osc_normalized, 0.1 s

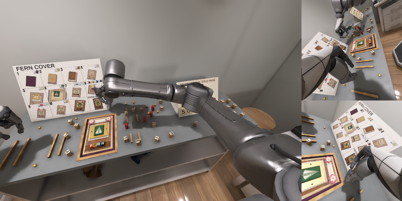R 652 108 107, 0 1 -100, 74 68 0, 0, tips 18 40 123, 20 61 124, 7 49 67, -11 47 61. L 500 421 153, 0 0 -100, -50 87 0, 11, tips 15 -31 134, 17 -69 136, 7 -47 80, -11 -44 71. Base. Head -13 41. Camera 137 -17 540, 73 -17 -66, -23 -97 0

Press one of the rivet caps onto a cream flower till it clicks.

[-0.059, 0.153, -0.048, -0.003, 0.003, 0.017, 1.00, 0.000, 0.000, 0.000, 0.000, 0.000, 0.000, 0.000, 0.000, 0.000, 0.000, 0.000, 0.000, 0.000, 0.000, 0.000, 0.000, 0.000, 0.000, 0.79, 0.000, 0.000, 0.000, 0.000, 0.000, 0.000, 0.000, 0.000, 0.000, 0.000, 0.000, 0.000, 0.000, 0.000, 0.000, 0.000, 0.000]
